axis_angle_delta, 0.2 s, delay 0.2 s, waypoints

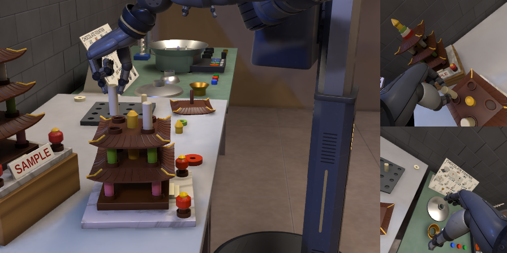R 437 -319 316, 0 0 -100, 100 5 0, 96, tips 15 -12 123, 21 106 124, 4 106 125, -13 107 122, -28 104 102. L 284 597 274, 2 -7 -100, -98 -18 0, 7, tips 15 -30 124, 16 -60 126, 7 -45 64, -10 -41 58, -21 -41 52. Base. Camera -232 1452 540, 35 -87 -34, -93 -37 0

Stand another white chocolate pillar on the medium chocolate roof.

right position: 0.0 0.0 0.0
left position: -0.7 0.8 -1.0; rotation: 0.71 0.71 0.02 0.3; gripper: 0.0; thumb: 0.1 -0.8 -0.2; index: 0.1 0.7 -0.2; middle: 0.0 0.0 0.0; ring: 0.0 0.0 0.0; little: 0.1 0.1 0.0
base: 0.0 0.0 0.0
